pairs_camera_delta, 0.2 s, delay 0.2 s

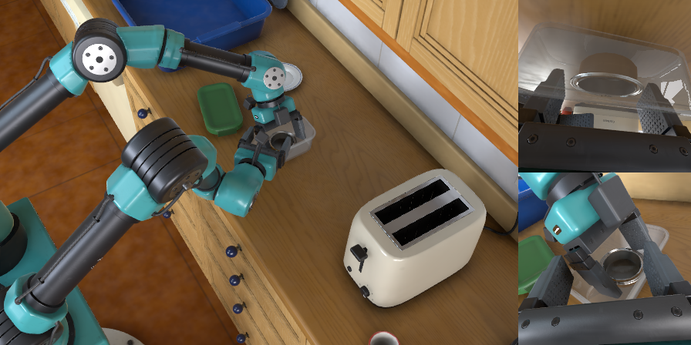R 23 -77 1527, 37 -67 64, 93 28 -24, 84. L 60 -78 1570, 29 88 39, 86 -42 30, 86. Camera 1237, -2 -61 -79

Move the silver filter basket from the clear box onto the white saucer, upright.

R: position x=+0 y=+13 z=+17 rotation rx=-2.8 ry=-1.5 rz=+1.3 grip=+1 | L: position x=+0 y=+0 z=+0 rotation rx=-0.2 ry=-0.2 rz=+0.2 grip=-52
